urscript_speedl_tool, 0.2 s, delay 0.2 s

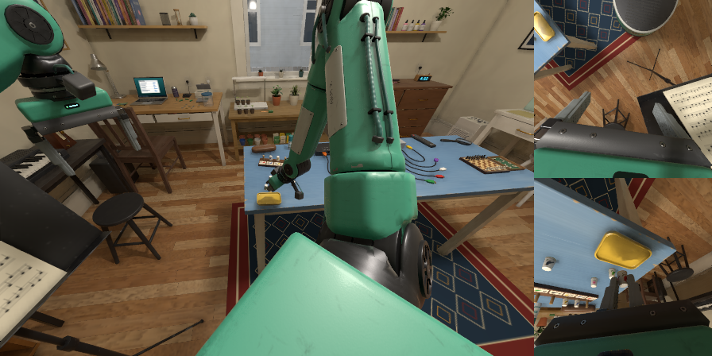R 20 517 566, -38 83 40, -72 1 -70, 16. L -343 202 320, 0 100 0, -63 0 -78, 110. Camera 595, 0 64 77, 100 0 0

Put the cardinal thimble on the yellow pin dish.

speedl(in_tool([0.043, 0.026, 0.073, 0.00, 0.00, 0.00]), a=5) # right
rq_move(223) # right
speedl(in_tool([0.000, 0.000, 0.000, 0.00, 0.00, 0.00]), a=5) # left
rq_move(0) # left
